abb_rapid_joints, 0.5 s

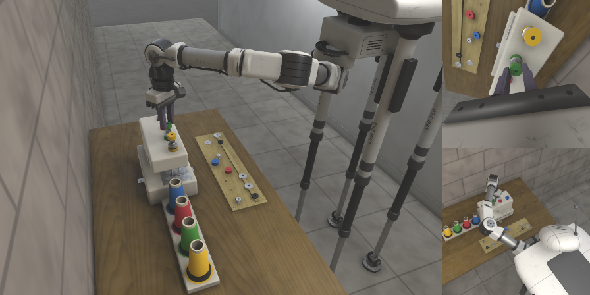R joints -40 113 94 82 67 89 -167, 814 -17 242, 0 0 -100, 80 60 0, 25. Torso joints 581. Base. Camera 949 869 775, -27 -77 -58, -94 33 0
MoveAbsJ [-40.4,112.5,94.4,81.6,67.4,89.0,-167.2], vmax, fine, tool0;
g_MoveTo 24.9;
Set_torso [581.5];
Set_base [0.0,0.0,0.0];

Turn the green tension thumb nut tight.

MoveAbsJ [-40.5,111.4,93.1,81.6,68.5,90.0,-153.2], vmax, fine, tool0;
g_MoveTo 23.6;
